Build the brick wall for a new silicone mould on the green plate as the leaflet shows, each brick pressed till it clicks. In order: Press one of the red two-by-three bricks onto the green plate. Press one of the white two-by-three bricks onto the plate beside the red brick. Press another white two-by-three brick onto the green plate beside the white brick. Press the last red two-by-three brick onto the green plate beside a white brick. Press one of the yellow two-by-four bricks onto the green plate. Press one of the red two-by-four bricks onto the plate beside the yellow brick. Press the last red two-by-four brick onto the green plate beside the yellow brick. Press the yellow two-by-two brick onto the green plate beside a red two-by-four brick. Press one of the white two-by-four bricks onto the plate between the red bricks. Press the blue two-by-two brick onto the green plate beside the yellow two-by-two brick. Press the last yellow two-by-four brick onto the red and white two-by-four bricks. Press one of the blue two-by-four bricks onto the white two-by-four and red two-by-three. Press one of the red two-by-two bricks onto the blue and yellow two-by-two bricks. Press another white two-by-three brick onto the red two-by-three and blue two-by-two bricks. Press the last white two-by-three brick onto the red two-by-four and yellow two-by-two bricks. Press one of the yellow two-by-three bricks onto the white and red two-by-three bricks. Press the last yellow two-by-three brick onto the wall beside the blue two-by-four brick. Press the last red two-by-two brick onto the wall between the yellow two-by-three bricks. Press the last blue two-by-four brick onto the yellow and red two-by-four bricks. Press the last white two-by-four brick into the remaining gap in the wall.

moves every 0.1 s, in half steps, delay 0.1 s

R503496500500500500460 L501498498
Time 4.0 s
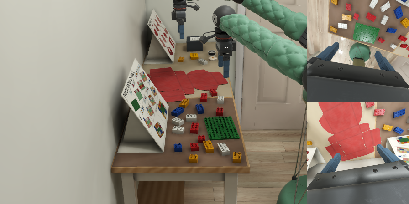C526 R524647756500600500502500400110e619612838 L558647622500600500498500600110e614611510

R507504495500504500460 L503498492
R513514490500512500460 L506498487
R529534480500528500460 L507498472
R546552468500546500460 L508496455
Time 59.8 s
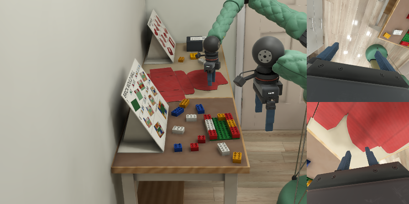C526 R562712750500600500547500588043e632618848 L573647517500600500498500600110e680644476

R502498636500522500500
R501500634501520498500e596586556
R499500630503520500500e590602548
R499500630502522501500e584600536
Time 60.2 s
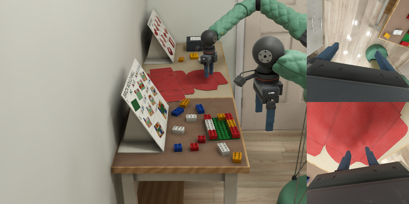C526 R562712777500600499560500580043e655636861 L573647517500600500498500600110e680644476

R499498637502522501500e583574527
R502498636500522500500
R500496638502522501500
R501498634503522500500
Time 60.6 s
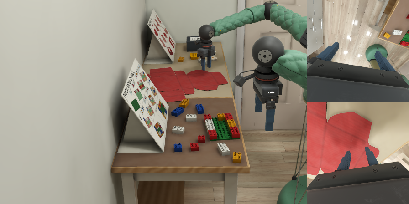C526 R562712806500600499572501569043e673649866 L573647517500600500498500600110e680644476

R500498635501522498500
R500498635500522500500
R500496632502522501500
R502498614502518501500
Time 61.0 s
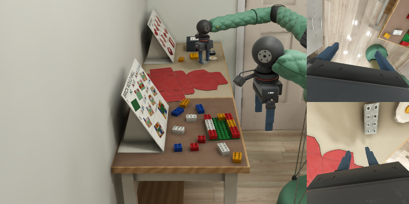C526 R562712835500600499583500556043e684654867 L573647517500600500499500600110e680644476

R501498592502516501500
R499502563503510500500
R501504531
R501502511500502500500
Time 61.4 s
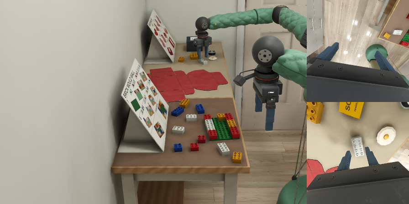C526 R562713849500600500587500550043e687655867 L573647517500600500498500600110e680644476

hold
hold
hold
R500498500
R500500500
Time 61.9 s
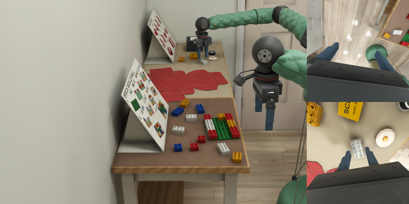C526 R562714850500600499587500549043e687655868 L573647517500600500499500600110e680644476

R501510498
R502522497502502501500
R503526500
R503522500500502500500
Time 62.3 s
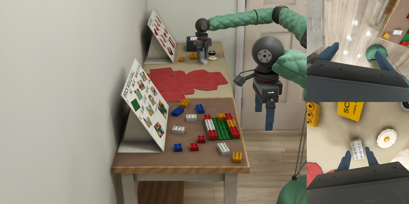C526 R562717849500600500587500549043e687655867 L573647517500600500499500600110e680644476

R503512500
hold
hold
R501496498
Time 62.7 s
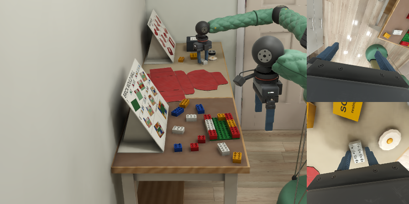C526 R562720850500600500588500548043e687655867 L573647517500600500498500600110e680644476

hold
hold
R501496498
hold
R502496497
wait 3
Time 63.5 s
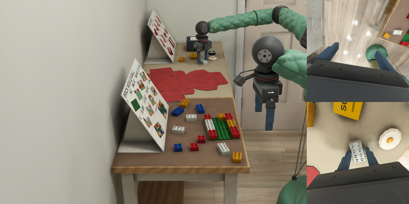C526 R562720849500600500588500548043e687655867 L573647517500600500498500600110e680644476

R500498500500500500460
R500498500500500500460
R501496498500500500460
R503496500500500500460
hold
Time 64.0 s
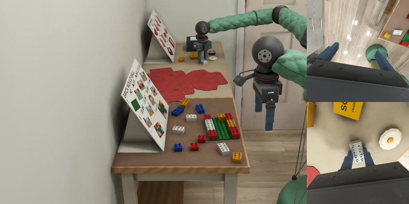C526 R562720849500600500588500548030e686655867 L573647517500600500498500600110e680644476

hold
R502490491500498500500
R501474476500496500500
R501456447500494500500
R498448409500488500500
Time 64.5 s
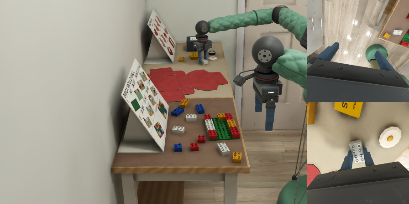C526 R562717846500600500587500550030e686655867 L573647517500600500498500600110e680644476

R499454379498484499500
R499474366498482499500
R501490360498482499500e441470494 Le496498502
R501496360498482499500e433466491
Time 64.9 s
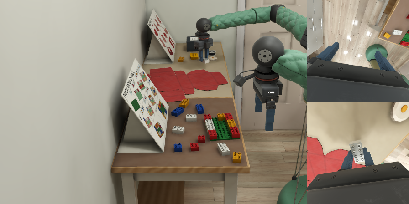C526 R561709821501600500580500559030e677651867 L573647517500600500498500600110e680644476

R500494362497480500500e426460487
R501498360496480499500e418460484
R500496365497482498500 Le496494502
R500498365498482499500
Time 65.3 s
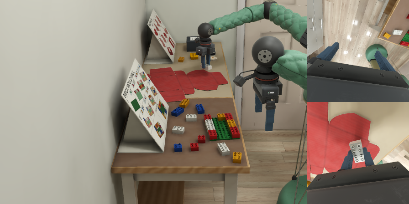C526 R561709791502600499571500570030e661642864 L573647517500600500499500600110e680644476

R500498365498482499500
R501500363498482499500
R498498364497482500500e386460450
R499498366497482500500e385456442
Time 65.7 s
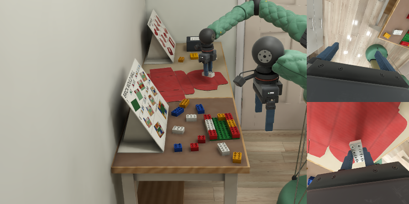C526 R561709762503600499561499579030e640634855 L573647517500600500498500600110e680644476

R500496362497480498500e378458431
R500496365497482498500e380464423
R499498366498482499500e382468417
R501498363497482500500e382474407
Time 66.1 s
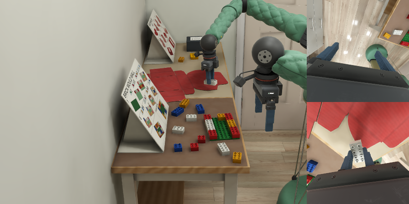C526 R561709733504600498550499587030e615625840 L573647517500600500499500600110e680644476

R500498368497482500500e391476403
R499496366498482499500e392482394
R500498365498480499500e396486387
R501498363498480499500e400490378
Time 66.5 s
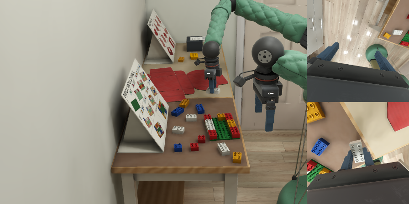C526 R561709704506600499538499593030e593620818 L573647517500600500498500600110e680644476

R499496366498482499500e410494378
R500496365498482499500e417496373
R500498368497482500500e427500373
R500496368497482500500
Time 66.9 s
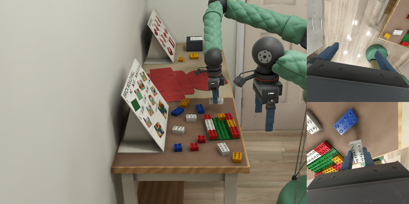C526 R560709675507600499524499597030e576618792 L573647517500600500499500600110e680644476

R500496368498482499500
R499498369498482499500
R498498364498482499500e454514359
R500498365498482499500
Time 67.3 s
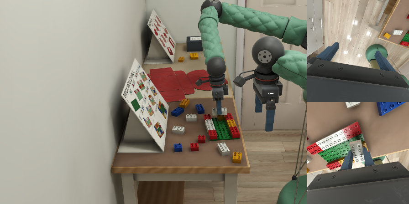C526 R560709646508600500511499599030e565619764 L573647517500600500498500600110e680644476

R501496376500482500500
R500498393499484502500
R501500422497490500500
R500504454497494500500
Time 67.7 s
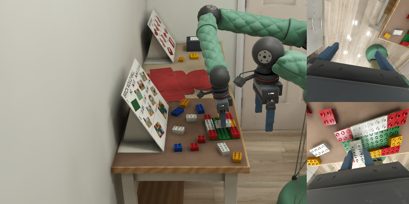C526 R560709621509600501499499600030e561622742 L573647517500600500499500600110e680644476

R501504483
hold
hold
hold
